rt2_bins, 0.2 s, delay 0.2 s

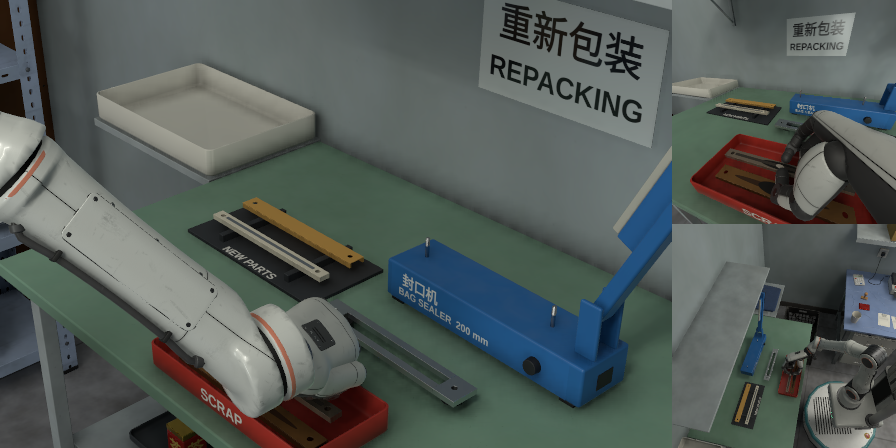R 466 -137 30, 19 56 -80, 98 -19 10, 3, tips 25 49 155, 25 82 157, 9 64 89, -14 61 79, -32 59 72. Base. Camera -336 -787 791, 72 50 -48, 57 -82 0

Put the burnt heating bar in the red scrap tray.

0 128 128 126 128 128 128 255 127 126 129 128 128 128 128 128 128 128 128 128 128 128 128 128 128 128
